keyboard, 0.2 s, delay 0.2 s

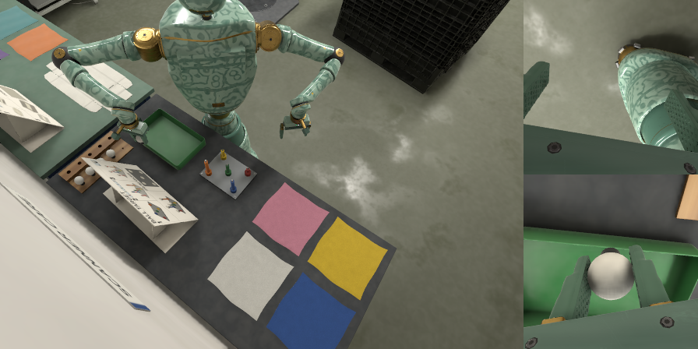R -499 1082 746, 0 100 1, -96 0 29, 35. L 199 1127 829, 0 100 0, -99 0 -16, 110. Base. Camera 1227, 3 88 47, 100 -4 0

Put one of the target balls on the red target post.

R> d42 r7 s13 q3 x35
